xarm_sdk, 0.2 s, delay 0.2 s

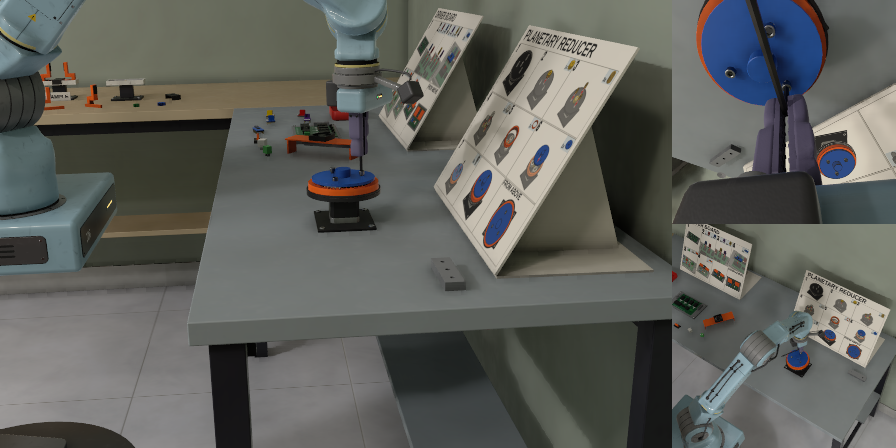R 596 -120 111, 1 0 -100, 53 85 0, 3. Camera 469 -1267 349, 8 95 -29, 100 -9 -2
arm.set_servo_cartesian([595.8, -120.4, 111.2, 179.7, 0.3, 148.0])
arm.set_gripper_position(41)

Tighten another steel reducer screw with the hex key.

arm.set_servo_cartesian([596.4, -120.6, 107.3, 179.7, 0.3, 147.9])
arm.set_gripper_position(0)
